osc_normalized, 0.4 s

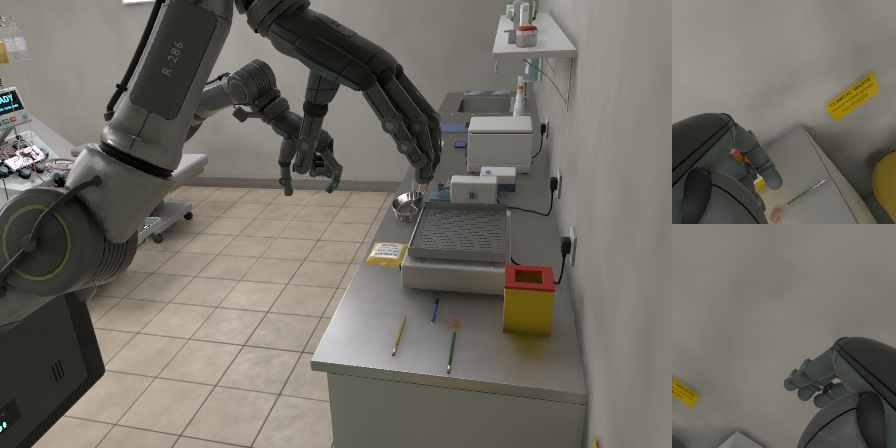R 709 23 1567, 0 0 -100, 100 0 0, 114, tips 18 -13 147, 25 124 148, 5 125 149, -15 125 145, -33 123 122. L 476 496 1354, 0 -1 -100, -100 0 0, 50, tips 18 -5 148, 18 -94 139, 8 -52 88, -12 -48 79, -25 -46 71. Camera 854 -537 1747, -28 87 -40, 96 27 -7

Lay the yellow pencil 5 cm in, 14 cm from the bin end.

[0.000, -0.001, 0.000, 0.000, 0.000, 0.000, -1.00, 0.000, 0.000, 0.000, 0.000, 0.000, 0.000, 0.000, 0.000, 0.000, 0.000, 0.000, 0.000, 0.000, 0.000, 0.000, 0.154, 0.134, -0.246, -0.003, 0.002, 0.008, 0.54, 0.002, -0.084, -0.114, 0.010, 0.085, -0.027, 0.000, 0.000, 0.000, 0.000, 0.000, 0.000, 0.000, 0.000, 0.000]
